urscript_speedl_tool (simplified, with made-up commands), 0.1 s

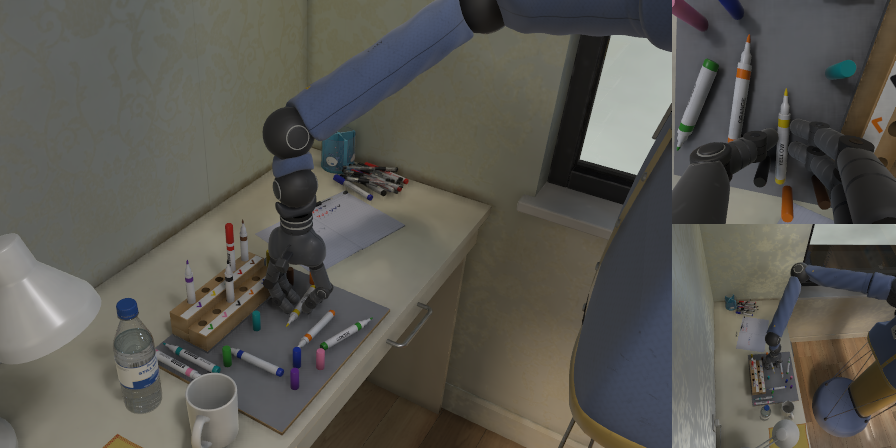R -47 891 1054, 2 100 -1, -92 2 38, 12, tips 0 -18 176, 15 17 178, -15 17 178. Base. Camera 922, 2 56 83, 100 -3 0

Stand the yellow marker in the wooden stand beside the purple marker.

speedl(in_tool([0.002, -0.001, 0.010, 0.00, 0.00, 0.00]), a=5)
rq_move(234)
set_thumb([0.000, 0.000, 0.000])
set_index([0.000, 0.000, 0.000])
set_middle([0.000, 0.000, 0.000])
set_base([0.000, 0.000, 0.00])
